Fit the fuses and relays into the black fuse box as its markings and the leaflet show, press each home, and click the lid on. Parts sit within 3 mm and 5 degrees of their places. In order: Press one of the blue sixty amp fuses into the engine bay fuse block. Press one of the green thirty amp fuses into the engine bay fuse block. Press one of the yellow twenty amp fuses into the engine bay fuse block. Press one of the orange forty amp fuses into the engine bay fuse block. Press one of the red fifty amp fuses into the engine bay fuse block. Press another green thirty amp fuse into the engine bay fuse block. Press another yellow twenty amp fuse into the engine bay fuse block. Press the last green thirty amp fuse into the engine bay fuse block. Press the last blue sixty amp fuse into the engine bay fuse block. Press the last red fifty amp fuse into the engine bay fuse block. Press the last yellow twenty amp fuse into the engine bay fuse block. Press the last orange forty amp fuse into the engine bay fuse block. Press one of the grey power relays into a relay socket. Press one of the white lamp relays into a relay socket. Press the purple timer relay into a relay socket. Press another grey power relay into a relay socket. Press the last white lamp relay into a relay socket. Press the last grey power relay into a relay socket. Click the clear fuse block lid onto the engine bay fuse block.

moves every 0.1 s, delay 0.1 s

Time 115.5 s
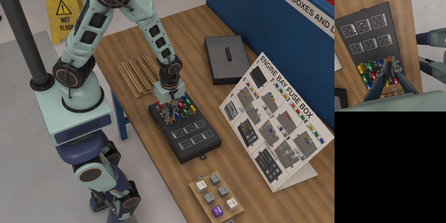C551 R499768460501600500411501454008e465617445

R500511500
R500508500
R500506500
R500504500
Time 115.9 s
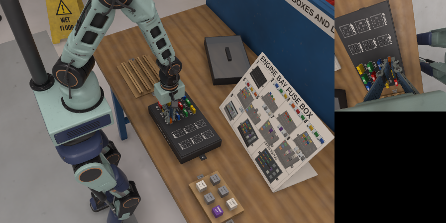C551 R499768460501600500411501454008e466618446

R500501500
R500499500
hold
hold
R500499500500500500514
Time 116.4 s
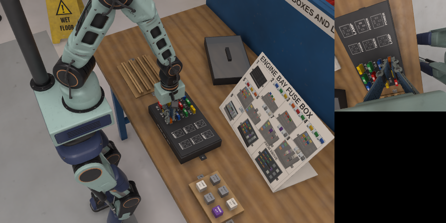C551 R500768460501600501411501454008e466618445

hold
hold
hold
R500499500
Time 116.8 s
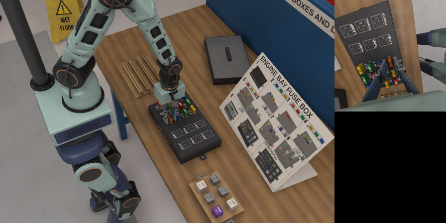C551 R500768460501600501411501454022e466617445

R500494500
R501488499
R505484491
R512483481500500500520
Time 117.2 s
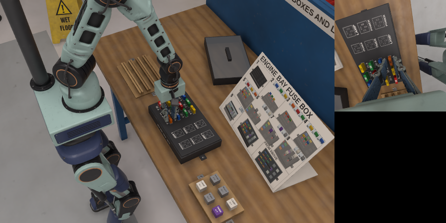C551 R500763458501600500411501454022e461615444

R520486470
R524491462
R527495457500500501500
R528498455
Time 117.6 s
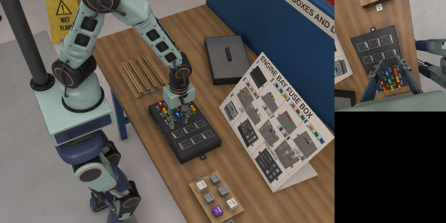C551 R510759443500600501411501454042e460616435

R529499455
R529500455
R528500455
R528501455
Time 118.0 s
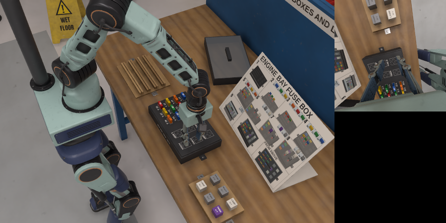C551 R523758423500600501411500454042e465622425

R528502456
R526504459500500500500
R523506463
R520509469
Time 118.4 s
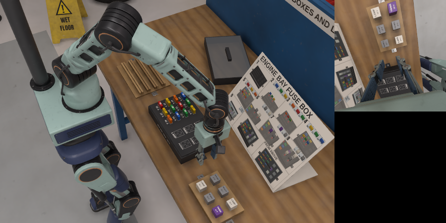C551 R534760405499600501411500454042e471631415

R515511477
R510512484
R506511492
R502509498
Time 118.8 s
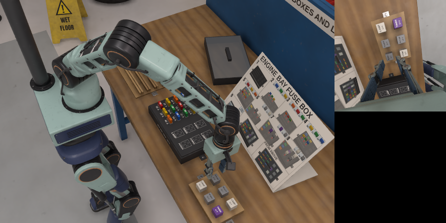C551 R539765397499600501411500454042e475637410

R500505500
hold
hold
hold
hold
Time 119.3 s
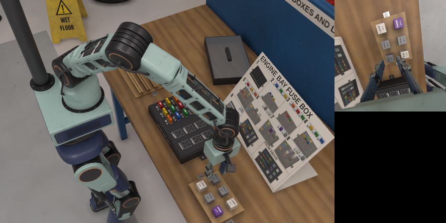C551 R539766397500600501411500454042e475638410

R501504499
R502509498501500500500
R501513499
R500514499
R500512500
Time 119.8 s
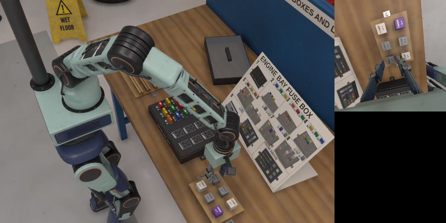C551 R539770397500600502411500454042e477641409

R500509500
R500506501
R500503501
R500501500
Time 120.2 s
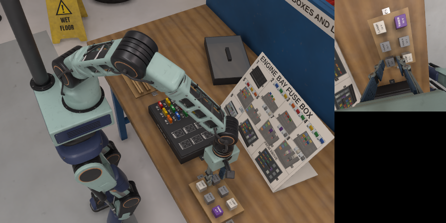C551 R540774397500600502411500454042e478642408

hold
R500500500500500500460
R500500500500500500460
R500500500500500500460
